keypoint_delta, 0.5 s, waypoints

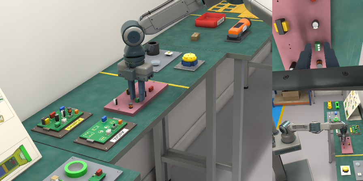R -43 666 1375, 0 100 1, 86 1 -51, 24. Camera 700, -3 42 91, 100 7 0

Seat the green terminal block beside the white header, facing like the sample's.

R500507500520501489479501513
